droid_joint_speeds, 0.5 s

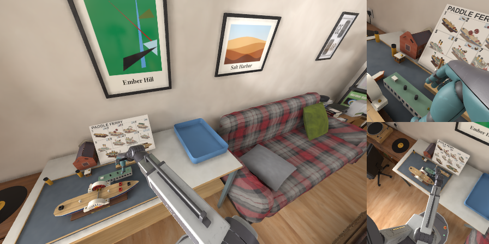R joints -26 88 66 25 -49 2, 607 375 120, -16 41 -90, 92 38 2, 69, tips 15 5 122, 21 89 123, 4 90 123, -12 90 120, -28 93 103. Torso joints 635. Base. Camera 37 144 812, 77 -26 -58, -32 -95 0

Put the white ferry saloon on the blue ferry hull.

[0.13, -0.18, -0.039, 0.21, 0.35, 0.30, 0.33, 0.000, 0.006, 0.000, 0.000, -0.009, 0.000, 0.000, -0.002, 0.000, 0.000, -0.007, 0.000, 0.000, -0.014, 0.005, 0.000, 0.000, 0.000, 0.000]
